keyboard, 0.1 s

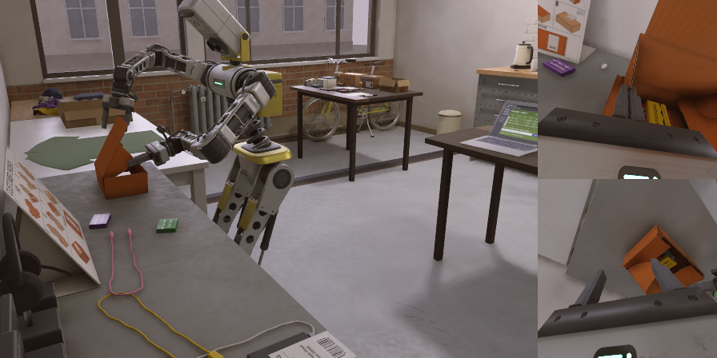R -617 372 1822, -19 95 -26, 96 13 -23, 79. L -492 448 1581, -85 23 -47, -50 -6 87, 2. Base. Camera 563, -1 31 95, 100 2 0

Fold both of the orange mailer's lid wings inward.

R> a7 r13 s10 i4 q9 l2 L> x1
